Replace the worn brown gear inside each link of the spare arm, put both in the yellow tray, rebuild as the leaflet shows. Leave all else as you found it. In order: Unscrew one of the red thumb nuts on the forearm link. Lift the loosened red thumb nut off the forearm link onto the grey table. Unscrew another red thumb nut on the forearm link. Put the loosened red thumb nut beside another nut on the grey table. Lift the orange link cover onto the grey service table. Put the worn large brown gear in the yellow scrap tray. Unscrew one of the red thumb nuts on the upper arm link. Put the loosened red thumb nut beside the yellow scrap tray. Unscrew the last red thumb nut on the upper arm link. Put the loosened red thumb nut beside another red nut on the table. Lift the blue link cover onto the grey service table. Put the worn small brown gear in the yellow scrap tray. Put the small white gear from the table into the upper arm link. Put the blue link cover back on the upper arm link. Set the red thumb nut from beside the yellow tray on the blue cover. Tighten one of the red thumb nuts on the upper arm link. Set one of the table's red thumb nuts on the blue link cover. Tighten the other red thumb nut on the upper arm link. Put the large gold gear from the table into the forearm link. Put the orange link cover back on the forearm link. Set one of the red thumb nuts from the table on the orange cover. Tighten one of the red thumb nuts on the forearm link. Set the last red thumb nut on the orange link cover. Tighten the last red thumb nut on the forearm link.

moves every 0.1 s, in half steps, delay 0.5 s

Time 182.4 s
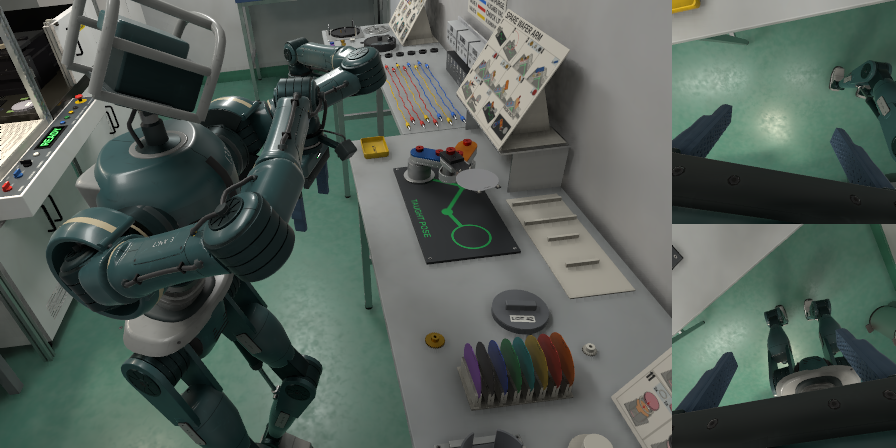C537 R477632437500600499469499405110e466587364 L465657583501600500470500405110e506597520

hold
B503502505
B510507517
B519515534
B528523549
B534528560
B538531568
B538532569
B537531567
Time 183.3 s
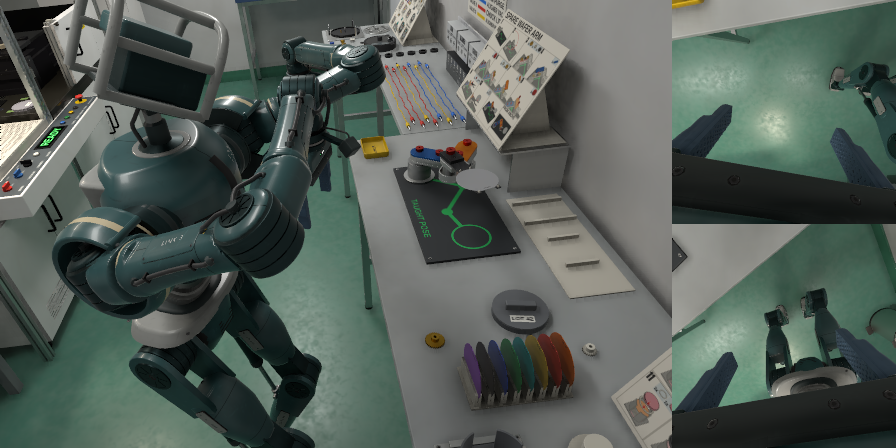C537 R479631440500600500472500404110e469587365 L463657585501600500473501404110e506597523

B534528561
B527521548
B519515534
B509507517
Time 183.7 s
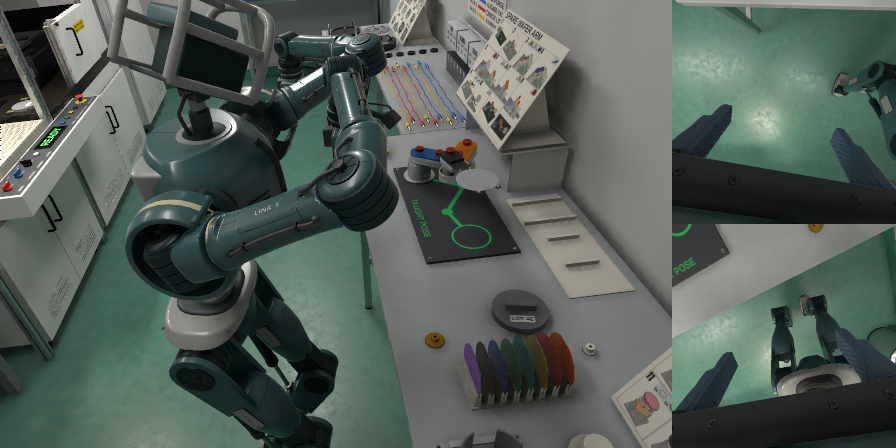C537 R497632461500600499490499401110e498587384 L455657601501600500491500400110e508597546

hold
hold
hold
hold
